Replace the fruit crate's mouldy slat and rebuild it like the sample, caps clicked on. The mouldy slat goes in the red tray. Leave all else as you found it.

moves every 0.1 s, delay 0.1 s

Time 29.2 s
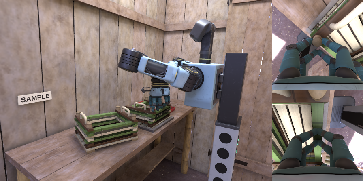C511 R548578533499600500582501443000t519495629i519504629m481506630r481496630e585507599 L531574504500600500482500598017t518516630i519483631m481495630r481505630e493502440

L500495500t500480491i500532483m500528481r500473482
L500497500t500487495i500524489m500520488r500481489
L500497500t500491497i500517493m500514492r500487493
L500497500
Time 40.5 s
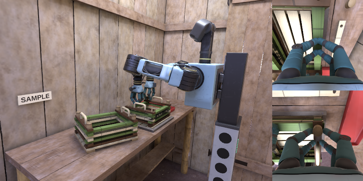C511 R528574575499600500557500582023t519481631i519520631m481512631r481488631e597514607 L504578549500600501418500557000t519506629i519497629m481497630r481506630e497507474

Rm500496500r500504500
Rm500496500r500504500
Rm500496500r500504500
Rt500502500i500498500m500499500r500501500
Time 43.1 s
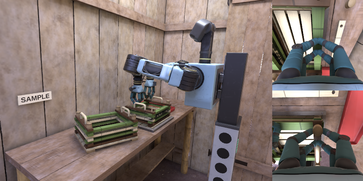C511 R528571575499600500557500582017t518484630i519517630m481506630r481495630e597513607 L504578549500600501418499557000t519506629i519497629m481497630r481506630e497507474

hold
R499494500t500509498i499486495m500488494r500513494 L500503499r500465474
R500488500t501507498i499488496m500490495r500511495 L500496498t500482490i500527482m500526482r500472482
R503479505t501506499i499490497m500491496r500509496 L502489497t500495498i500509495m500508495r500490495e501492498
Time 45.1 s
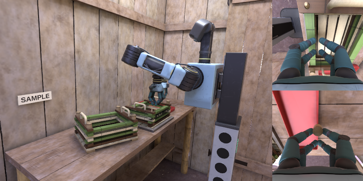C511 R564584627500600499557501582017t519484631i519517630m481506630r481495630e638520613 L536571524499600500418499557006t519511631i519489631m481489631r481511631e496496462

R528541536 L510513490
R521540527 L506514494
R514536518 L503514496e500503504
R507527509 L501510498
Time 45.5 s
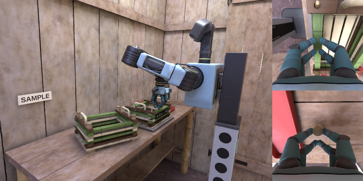C511 R573597639500600499557501582017t519484631i519517630m481506630r481495630e642523612 L540575521500600500418500557006t519511631i519489631m481489631r481511631e496497462

R503519503
Rt500508497i500487495m500488494r500512494
Rt500504499i500492498m500493497r500507497
Rt500503499i500494498m500495498r500505498
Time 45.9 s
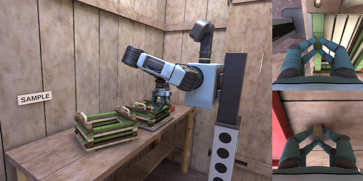C511 R574603640500600500556500583017t519484631i519517630m481506630r481495630e641524612 L540577521500600500418500557006t519511631i519489631m481489631r481511631e496498463

R501500499500501500500
Ri500493498
Rr500506497
R500501499t500502500i500497499m500497499r500503499 Lt500496500i500504500m500504500r500496500
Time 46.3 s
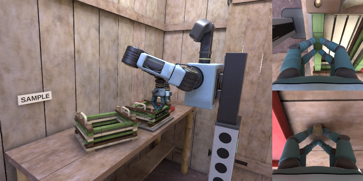C511 R574603640500600500557500582018t519483631i519517630m481506631r481494631e641525612 L540577521500600500418500557006t519511631i519489631m481489631r481511631e496498463

Rt500501500i500501500m500500499r500501500
Rt500498500i500503500m500502500r500498500 Lt500495500i500505500m500504500r500495500
Rt500496500i500504500m500504500r500496500 Lt500496500i500505500m500504500r500496500
Rt500489500i500511500m500516500r500484500 Lt500494498i500510496m500510496r500490496
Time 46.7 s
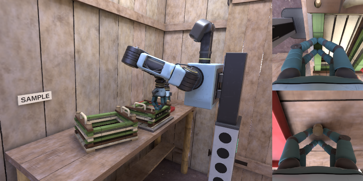C511 R574604640500600500557500582021t519482631i519519631m481508631r481493631e641525612 L540577521500600500418500557000t519507631i519493631m481493631r481507631e496498463

Rt500485500m500519500r500478500 Lt500485492i500523487m500524487r500477487
R500496498t500486500i500504500m500518500r500478499 Lt500489495i500516492m500517492r500484492
R500488498m500513500r500482499 Lt500496499i500506498m500506498r500494498
R500476495500502500500t500502500m500506500r500494500e505491500 Lt500498499i500504498m500504498r500496498
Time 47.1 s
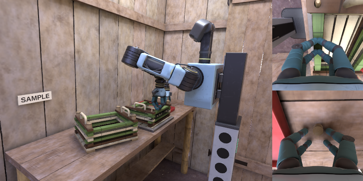C511 R574603640500600500557500582045t519466631i519528631m481528631r481470630e641524612 L540577521500600500418500557000t519505631i519494631m481494631r481506631e496498463

R499464487500505500500t500506500m500500501r500502500 Li500504498m500504498
R497458474500509500500t500506500m500498500r500505500
R495457459500512500500r500504500
R493459448500514500500m500498500r500503501 Lt500498499
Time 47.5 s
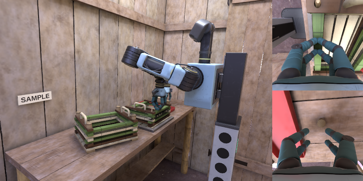C511 R573592636500600500562500578039t519472631i519527631m481528631r481471630e644522611 L540577521500600500418500557000t519506631i519493631m481494631r481506631e496498463

R492463441500515499500t500501500m500499500 Lr500496498
R491465437500515499500 Li500504498
R491468435499515499500 Lm500504498
R491468435499515500500
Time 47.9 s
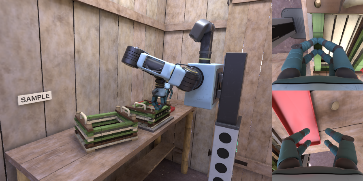C511 R571580617500600501574500567038t519473631i519527631m481527631r481473631e647520610 L540577521500600500418500557000t519506631i519494631m481494631r481507631e496498463

R492468435499515500500
R492469434499515500500
R491470434499515499500e474486506
R491473433499515499500e469485507
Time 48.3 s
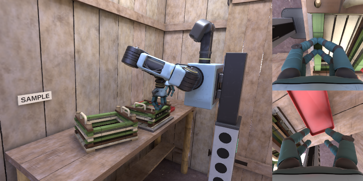C511 R568570597499600501584500554038t519473631i519527631m481527631r481473631e644518611 L540577521500600500418500557000t519506631i519494631m481494631r481507631e496498463

R491477432499515499500 Lr500496498
R491482430499515500500
R491488428499515500500 Lt500498499
R491494428499515500500 Lm500503498
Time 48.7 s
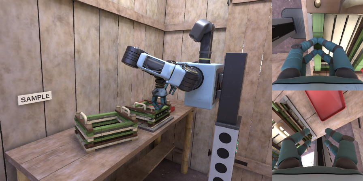C511 R565563575500600501592500539038t519473631i519527631m481527631r481473631e633513613 L540577521500600500418500557000t519506631i519494631m481494631r481507631e496498463

R491500429499515500500e438484494
R491507437499514500500 L500501499i500503498
R494514450499511500500 L499504499500499500500
R496519466499508500500 L499506500r500497498
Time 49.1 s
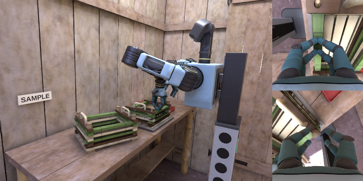C511 R562563554500600501597500523038t519473631i519527631m481527631r481473631e614508612 L540577521500600500418500557000t519506631i519493631m481493631r481506631e496498463

R499523481 L500507500
R500523491 L500508500t500494497i500510495m500510495r500490495
R500522497 L500510500t500484491i500524485m500524485r500476485
R500516499 Lt500476485i500535474m500535474r500465474
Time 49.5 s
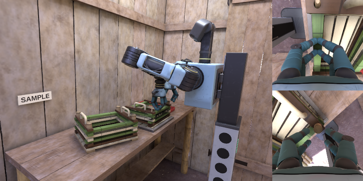C511 R562570547500600500598500518038t519473631i519527631m481527631r481473631e605509610 L539578521500600500418500557000t519505630i519494630m481494630r481506630e496498464

L500510499t500477485i500535474m500535474r500465474
hold
R500501500 L500509499500500500500
Lt500477485
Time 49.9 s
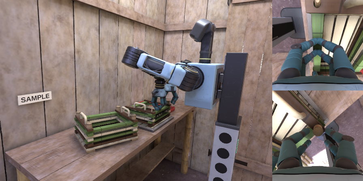C511 R562574547500600500598500518038t519473631i519527631m481527631r481473631e604512610 L539578521500600500417500556000t519504629i519495629m481495629r481505629e496498464

Li500535474m500535474r500465474
Rr500501499
Rt500504499i500494499m500493499r500508498
R501499501t500504500i500496500m500495500r500505500
Rt500504500i500496500m500495500r500504500 Lt500476486
Rt500504501i500497501m500496501r500503501
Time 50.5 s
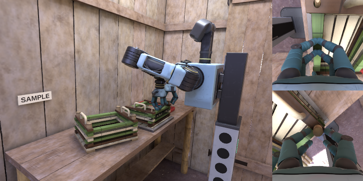C511 R562574547500600500598500518031t519476631i519523630m481523631r481478631e604512610 L539578521500600500417500556000t519504629i519495629m481495629r481504629e496498464

Rt500504500i500496500m500496500r500504500
Rt500505500i500496500m500495500r500504500
Rt500505500i500496500m500495500r500505500
R500500500t500505500i500496500m500495500r500504500
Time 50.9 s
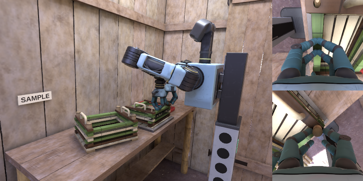C511 R562574547500600500598500518022t519481631i519519631m481518631r481482631e605512610 L539578521500600500418500557000t519504629i519495629m481495629r481504629e496498464

Rt500499500i500501500m500495500r500504500
Rm500495500r500505500
Rm500495500
Rm500495500r500505500
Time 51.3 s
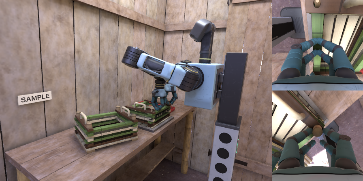C511 R562574547500600500598500518023t519480631i519520631m481512631r481488631e605512610 L539578521500600500418500557000t519504629i519495629m481495629r481504629e496498464

Rm500495500r500505500
Rm500495500r500505500
Rm500495500r500505500
Rt500505499i500494499m500494498r500505498
Rt500514495i500480493m500482490r500518490
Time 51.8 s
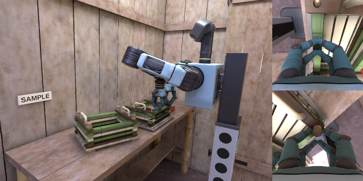C511 R562574547500600500598500518024t519480631i519520631m481507632r481493631e605512610 L539578521500600500418500557000t519504629i519495629m481495629r481504629e496498464

Rt500522490i500469485m500471480r500528481
Rt500523489i500468482m500469477r500530478
Ri500468482r500530479
R500498500m500470478
R500497500
R500496500t500516493i500475488m500477485r500523486
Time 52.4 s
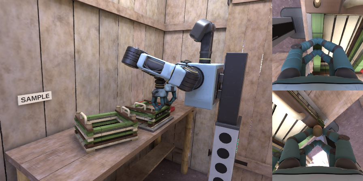C511 R562574547500600500598500518017t519483630i519517630m481505630r481495630e605512610 L539578521500600500418500557000t519504629i519495629m481495629r481504629e496498464

R500495500t500517493i500474487m500475484r500524485
R500496500t500512496i500482492m500483490r500517491
R500496500t500509497i500485494m500486492r500514493
R500496500m500486493
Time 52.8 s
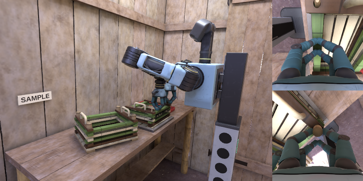C511 R562572547500600500598500518018t519483630i519518630m481505630r481494630e605511610 L539578521500600500418500557000t519504629i519495629m481495629r481504629e496498464

hold
hold
R500499499
hold
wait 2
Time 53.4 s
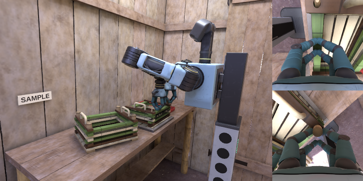C511 R562571547500600500598500518018t519483630i519518630m481505631r481495630e605511610 L539578521500600500418500557000t519504629i519495629m481495629r481504629e496498464

R500494500i500486495m500486493r500513494 L500503498i500535474m500535474r500466474
R500489501t500507498i500488496m500488494r500511495 L500496498500502500500t500484490i500527483m500527483r500474483
R502484507500498500500t500506498i500489496m500490495r500509495 L499488498500509500500t500506500i500500498m500500498r500501498
R505485514500495500500t500505499i500490497m500491496r500509496 L499481498500516500500t500519501i500481501m500480501r500520501
R510492528500492500500i500491497m500492496r500508496 L498477498500522500500t500520502i500478502m500478502r500522502
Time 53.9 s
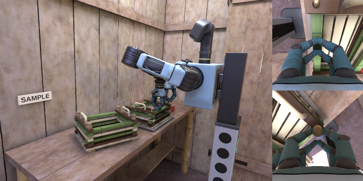C511 R562569548500600500598500519019t519483630i519518631m481505631r481494630e606510610 L539577521500600500419500559000t519506629i519495629m481494630r481505630e496498463

R514502542500489500500r500507497 L496477498500524500500t500516502i500481502m500482502r500518502
R517512553500487500500i500492498 L492478498500525500500
R519518559500485500500i500490497m500491496r500509496 L489480498500525500500
R519521561501484500500t500507498i500489496m500489495r500510495 L486482497500525500500
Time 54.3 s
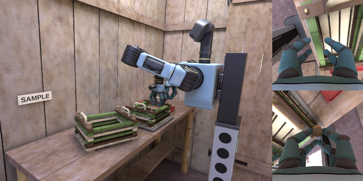C511 R565568560500600499596501529019t519482631i519518631m481506631r481494630e620512613 L538570521500600500437500577035t519526632i519474631m481475631r481525631e496496459

R520522561501484500500t500508497i500487495m500488494r500512494 L484484496500525500500
R520523561501484500500t500509497i500485495m500487494r500513494 L481487495500525500500
R520523561501484500500t500510497i500484494m500485493r500514493 L480489495500525500500
R519523561501484500500t500510496m500485492r500515492 L479491495500525501500
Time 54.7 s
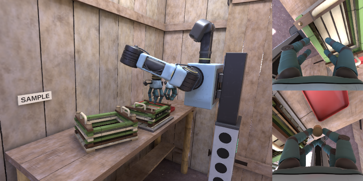C511 R571575580500600499589501545019t519483631i519518631m481505631r481494630e641518612 L533564520501600500461500592037t519527632i519473631m481474631r481526631e495497454

R519523562502485500500 L479492495500525501500e498503486
R519523562502485500500 L478493495500526501500e499502487
R520523561502484500500 L477494495500526500500
R519523561501484500500 L477496495500526500500
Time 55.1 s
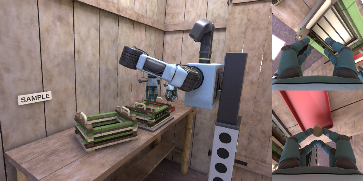C511 R577582600500600499580501560018t519483630i519518631m481505631r481494630e653521608 L526561519500600500488500599037t519527632i519473631m481474631r481526631e494498449

R519524560501484500500 L477497495500525501500
R518528558501485500500 L477498495500525501500
R517531553501485500500 L477498495500525501500
R513533541502487500500 L478500494500525500500
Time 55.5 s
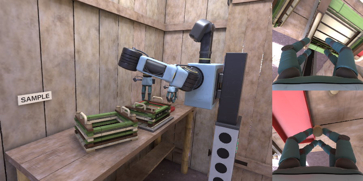C511 R583590620500600499568501573018t519483630i519518631m481505631r481494630e657522606 L518560517500600500517500598037t519527632i519473631m481474631r481526631e493500445

R509532528502489500500 L478502494500525500500
R505527515 L480507495500525500500
R502520506501496500500 L484510495500523501500
R501511501 L490509497500516501500
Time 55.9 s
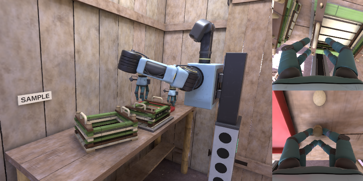C511 R586601631500600499558501581018t519483630i519518631m481505631r481494630e655523607 L511560516500600500544500590037t519527632i519473631m481474631r481526631e493503441

Rt500508498i500486495m500488494r500512494
Rt500504499i500491497m500492496r500507497 L499502498500503500500
Ri500492497m500493497
Rt500505499i500490497m500491496r500508497
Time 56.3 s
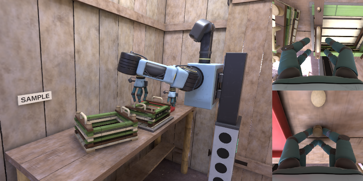C511 R586603632500600500557500582019t519482631i519518631m481505631r481494630e654523607 L508563515500600500556500583037t519527632i519473631m481474631r481526631e492505441

Rt500507498i500489496m500489495r500510495
Rt500503499i500494498m500495498r500505498
R500501499t500500499i500500501m500501500r500500499
R500502499t500498500i500502500m500502500r500498500
Rt500496500i500504500m500504500r500496500
Rt500489501i500511500m500516500r500484501
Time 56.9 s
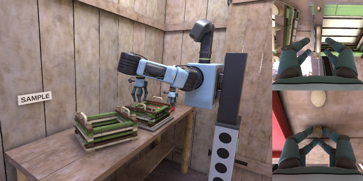C511 R586603632500600500557500582022t519481631i519519631m481507631r481492631e654523607 L508563515500600500557500582037t519527632i519473631m481474631r481526631e492505440

Rt500488500i500514500m500523500r500482500
R501496499i500514500m500524499r500482500
R501488499t500494500i500511500m500519499r500486500
R498476495t500502500i500504500m500508499r500493500
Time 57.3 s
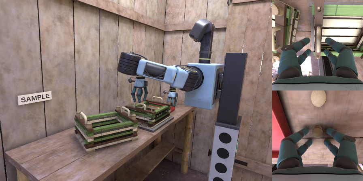C511 R586603632500600500557500582047t519469631i519532631m481529631r481475631e654523607 L508563515500600500557500583037t519527632i519473631m481474631r481526631e492505440

R493465489t500505500i500495500m500498500r500499500
R486459477i500492500m500494501r500502500
R477458465m500494501
R471461454
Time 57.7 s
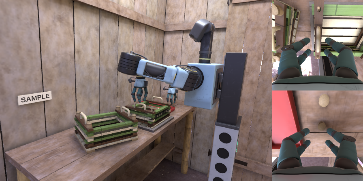C511 R584593628500600500557500582041t519472631i519530631m481530631r481472631e656522607 L508563515500600500557500582037t519527632i519473631m481474631r481526631e492505440

R467466448e478492510 L500500499e500500500
R465469445 Le501496501
R464470444
R464470444
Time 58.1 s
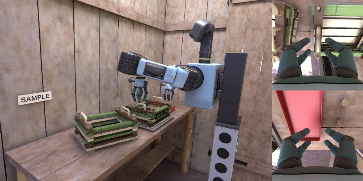C511 R573581612500600500557500582038t519473631i519527631m481527631r481472631e650520609 L508563515500600500556500583037t519527632i519473631m481474631r481526631e492504441

R464471443
R464471443
R464471443
R464471443e445482503
